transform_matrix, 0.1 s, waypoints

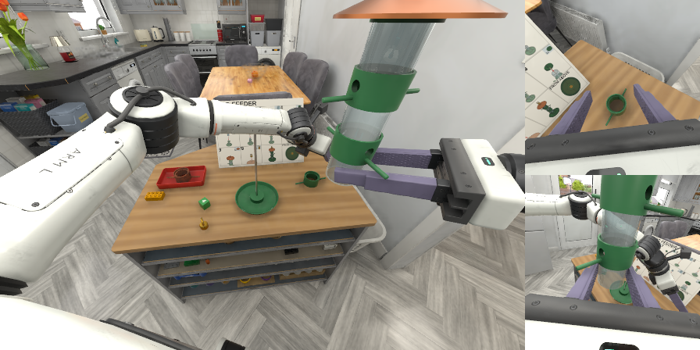R 417 -54 1075, 26 93 -26, 96 -26 0, 55. L 719 -23 891, 65 -28 -71, -40 -92 0, 85. Head 16 42. Camera 151 23 1263, 72 20 -67, 27 -96 0
right matrix: 0.071 0.964 0.255 0.417 0.247 -0.265 0.932 -0.054 0.966 -0.003 -0.257 1.075; gripper: 0.055
left matrix: 0.646 -0.402 0.649 0.719 -0.287 -0.916 -0.282 -0.023 0.707 -0.004 -0.707 0.891; gripper: 0.085
head: 0.272 0.733

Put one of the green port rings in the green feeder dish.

right matrix: 0.064 0.964 0.257 0.417 0.253 -0.265 0.930 -0.054 0.965 0.006 -0.261 1.075; gripper: 0.044
left matrix: 0.647 -0.401 0.649 0.712 -0.279 -0.916 -0.287 -0.021 0.710 0.005 -0.705 0.796; gripper: 0.088
head: 0.264 0.734
